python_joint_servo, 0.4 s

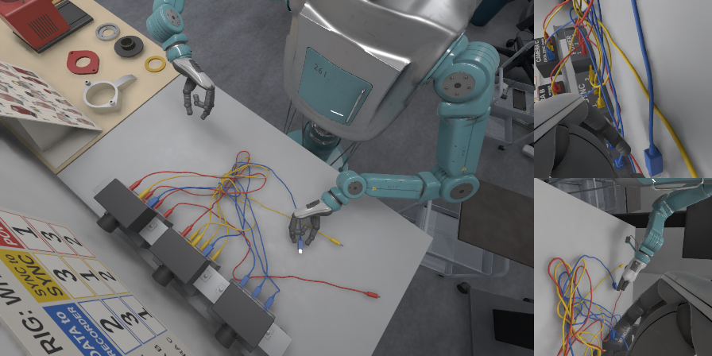R joints 19 85 -19 126 119 -42 -108, 428 -254 203, 65 24 -72, -35 94 0, 13, tips 15 27 124, 15 67 125, 6 43 74. L joints 16 40 -47 119 -20 -49 -7, 492 192 36, 72 42 -56, -51 86 0, 13, tips 15 -27 124, 15 -67 125, 6 -43 74. Torso joints 265. Base. Camera 658 155 809, -31 -20 -93, -63 78 4
right.servo_j([0.332, 1.478, -0.334, 2.191, 2.076, -0.728, -1.882])
right.gripper.move(0.013)
right.move_thumb(0.015, 0.027, 0.124)
right.move_index(0.015, 0.067, 0.125)
right.move_middle(0.006, 0.043, 0.074)
left.servo_j([0.283, 0.696, -0.815, 2.074, -0.347, -0.854, -0.122])
left.gripper.move(0.013)
left.move_thumb(0.015, -0.027, 0.124)
left.move_index(0.015, -0.067, 0.125)
left.move_middle(0.006, -0.043, 0.074)
torso.move(0.265)
base.move(0.000, 0.000, 0.000)

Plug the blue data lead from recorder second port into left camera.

right.servo_j([0.334, 1.476, -0.335, 2.191, 2.073, -0.729, -1.879])
right.move_index(0.015, 0.066, 0.125)
right.move_middle(0.006, 0.044, 0.074)
left.servo_j([0.255, 0.614, -0.799, 1.981, -0.446, -0.856, -0.073])
